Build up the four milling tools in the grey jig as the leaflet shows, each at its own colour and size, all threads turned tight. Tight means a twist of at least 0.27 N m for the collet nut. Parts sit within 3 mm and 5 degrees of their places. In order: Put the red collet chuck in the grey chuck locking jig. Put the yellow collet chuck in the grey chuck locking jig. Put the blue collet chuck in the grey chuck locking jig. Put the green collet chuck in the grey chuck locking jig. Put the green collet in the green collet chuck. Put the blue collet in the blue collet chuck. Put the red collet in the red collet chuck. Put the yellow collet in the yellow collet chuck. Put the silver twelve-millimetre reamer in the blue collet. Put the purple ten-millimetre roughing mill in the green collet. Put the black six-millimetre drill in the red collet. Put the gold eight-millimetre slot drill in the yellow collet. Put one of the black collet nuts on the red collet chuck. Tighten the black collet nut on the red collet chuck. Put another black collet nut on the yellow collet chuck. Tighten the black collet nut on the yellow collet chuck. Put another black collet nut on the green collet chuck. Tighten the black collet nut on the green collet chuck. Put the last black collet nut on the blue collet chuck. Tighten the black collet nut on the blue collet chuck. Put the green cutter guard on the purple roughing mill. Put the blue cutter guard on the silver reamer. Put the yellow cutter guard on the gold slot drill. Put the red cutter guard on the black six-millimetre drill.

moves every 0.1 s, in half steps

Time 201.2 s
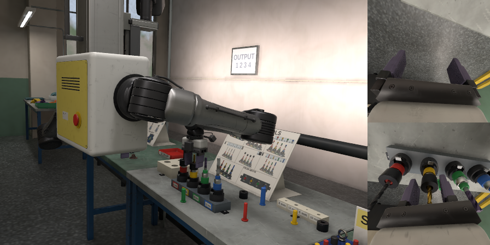C507 R513584555500600500583500444046e560531489 L428586598500600500562500421094e351565592

R500500500500382500500
R498500500500382502500
R498498500500382500500e503474505
R500500500500382500500
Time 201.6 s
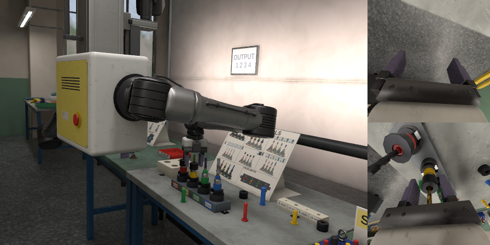C507 R513584555500600500596500528046e561527489 L428587598500600500562500421094e351565592

R500498500500382500500
R498500500500382500500
R498498500500382500500
R500500500500382500500e499482506
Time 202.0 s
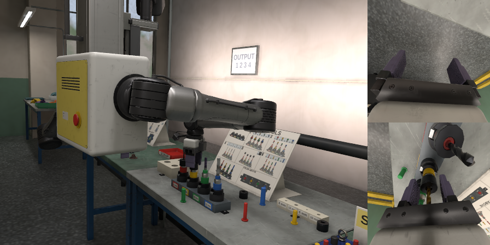C507 R513583555500600500540500592046e561524490 L428586598500600500562500421094e351565592

R502500500500382500500
R500500500500382500500
R500500498500382500500
R500498498500382500500e499480506
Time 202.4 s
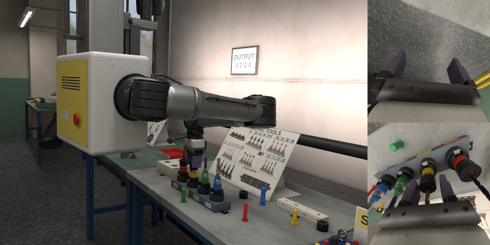C507 R513583555500600500455500589046e561521491 L428587598500600500562500421094e351565591

R500498500500380500500
R500498500500382500500
R500500500500382500500
R502500500500382500500e500488502
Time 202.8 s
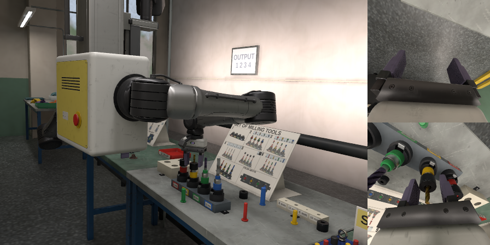C507 R513583555500600500402500522046e561517492 L428586598500600500562500421094e351565592

R502500500500390500477
R502500500500430500500
hold
hold
